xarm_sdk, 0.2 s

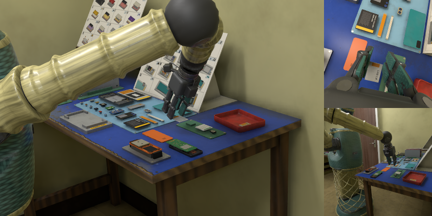R 665 102 79, -15 47 -87, 96 28 -2, 34. Base. Camera 61 -1441 645, 32 89 -32, 93 -36 -6
arm.set_servo_cartesian([664.6, 101.6, 78.9, -178.8, -29.6, 105.4])
arm.set_gripper_position(259)
base.move(0.0, 0.0, 0.0)

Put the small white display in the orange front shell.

arm.set_servo_cartesian([621.8, 65.5, 79.7, -177.5, -31.0, 104.8])
arm.set_gripper_position(230)
